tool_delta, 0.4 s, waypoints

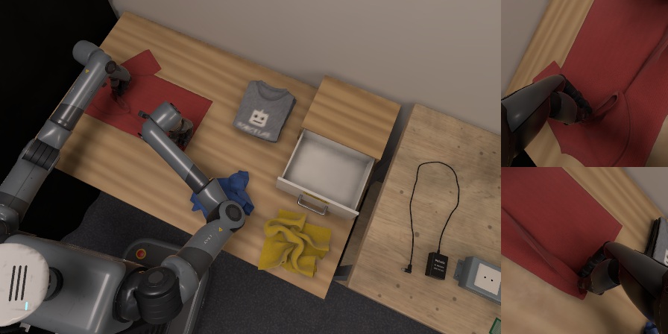R -265 1166 470, -20 88 -42, 38 47 80, 0, tips 16 39 124, 24 53 125, 6 52 124, -13 49 121. L -496 1166 667, -36 90 -25, -74 -43 -51, 0, tips 13 -45 123, 24 -48 124, 6 -51 125, -13 -49 121. Base. Camera 1196, 0 95 30, 100 0 0

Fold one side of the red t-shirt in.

R500506493500500500534t500483500i502520499m500518500r498522500 L500493493500500500527t504521502i502479501m500483500r498480500 B500500500
